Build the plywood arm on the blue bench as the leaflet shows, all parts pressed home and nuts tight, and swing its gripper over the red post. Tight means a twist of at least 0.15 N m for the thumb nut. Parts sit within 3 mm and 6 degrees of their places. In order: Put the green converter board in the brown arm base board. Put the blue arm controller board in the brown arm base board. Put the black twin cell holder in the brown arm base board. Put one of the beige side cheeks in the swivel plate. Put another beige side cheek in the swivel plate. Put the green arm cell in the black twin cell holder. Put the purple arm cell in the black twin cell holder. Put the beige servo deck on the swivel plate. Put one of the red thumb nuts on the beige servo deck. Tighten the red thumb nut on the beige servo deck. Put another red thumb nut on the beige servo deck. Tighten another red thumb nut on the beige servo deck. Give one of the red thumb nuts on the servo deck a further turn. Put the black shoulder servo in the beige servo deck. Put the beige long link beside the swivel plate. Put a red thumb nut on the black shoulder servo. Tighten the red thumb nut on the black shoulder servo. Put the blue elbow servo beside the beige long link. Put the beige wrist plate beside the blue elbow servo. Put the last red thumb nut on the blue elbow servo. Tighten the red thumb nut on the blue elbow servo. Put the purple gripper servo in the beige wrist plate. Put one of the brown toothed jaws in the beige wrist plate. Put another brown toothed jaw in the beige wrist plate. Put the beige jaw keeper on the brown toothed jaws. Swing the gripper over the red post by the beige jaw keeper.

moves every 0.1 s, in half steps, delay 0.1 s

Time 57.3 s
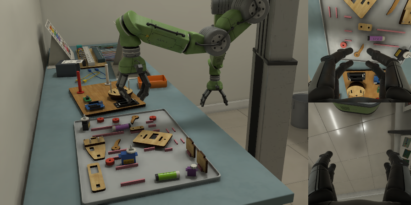C521 R588677702500600500400500495126t518426647i518574647m482574647r482426647e582564645 L480595514500600501406500467028t519522647i518478647m482478647r482522647e552551534

L547498385498502499500t500494498i500509497m500509497r500491497
L554498388498504499500t500496500i500504500m500504500r500496500
L561498393t500496499i500505499m500504499r500496499
L568500397498502499500t500494498i500509497m500509497r500492497
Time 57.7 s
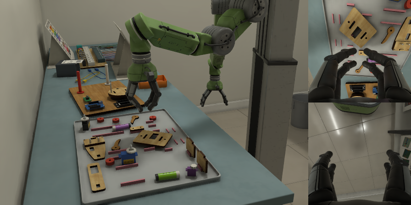C521 R588677702500600500400500495126t518426647i518574647m482574647r482426647e582564645 L490595491500600501405500469014t519516646i518486646m482485646r482514645e555550529

L574500402498504499500t500501501i500499501m500499501r500502501
L579498406t500497500i500504499m500504499r500496499
L582498409498504499500t500502502i500496503m500496503r500504503
L582498409t500499500i500502500m500502500r500498500
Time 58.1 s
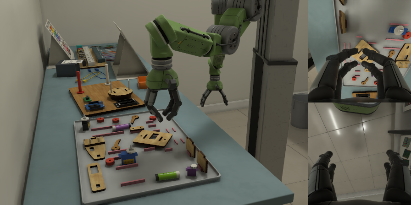C521 R588677702500600500400500495126t518426647i518574647m482574647r482426647e582564645 L506595470500600501404500471008t519513646i518489645m482489645r482512645e558548524

L579498406498504499500t500501501i500497502m500497502r500502502
L574500402
L565506398498504499500i500497501r500502501
L555514400m500499500
